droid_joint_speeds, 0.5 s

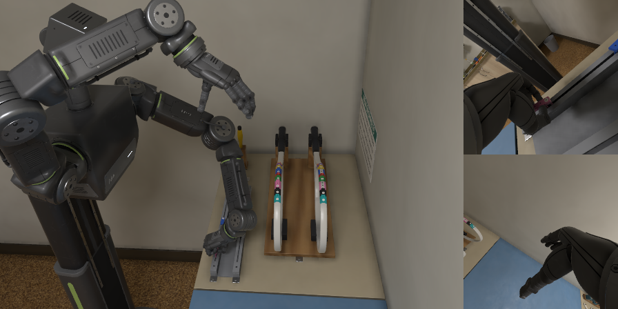R joints 161 31 -125 90 -60 76 -133, 484 -144 722, 0 0 -100, 100 0 0, 81, tips 13 -10 103, 18 89 104, 3 90 105, -11 90 102, -24 88 86. L joints 61 17 -115 70 110 -71 -129, 332 86 39, -6 -1 -100, 99 9 -6, 2, tips 14 -28 90, 15 -48 92, 6 -37 58, -8 -34 52, -17 -33 47. Torso joints 892. Base. Camera 683 -836 1097, -23 80 -56, 97 22 -8

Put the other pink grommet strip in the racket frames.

[0.00, 0.00, 0.00, 0.00, 0.00, 0.00, 0.00, 0.00, 0.000, 0.000, 0.000, 0.000, 0.000, 0.000, 0.000, 0.000, 0.000, 0.000, 0.000, 0.000, 0.000, 0.000, 0.000, 0.34, 0.44, 0.07, 0.68, 0.07, 0.23, 0.67, 1.00, 0.001, -0.003, -0.001, 0.001, 0.003, -0.001, 0.000, 0.000, -0.006, 0.000, 0.001, -0.008, 0.000, -0.002, -0.006, -0.001, 0.000, 0.000, 0.000]
